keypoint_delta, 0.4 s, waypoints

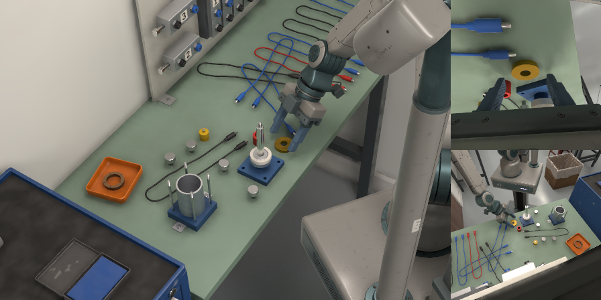R 77 1306 1226, -45 85 -29, 53 -1 -85, 64. Base. Camera 1336, -4 74 67, 100 5 0

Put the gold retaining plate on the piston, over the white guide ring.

R501514499499500502498501501 B500500500
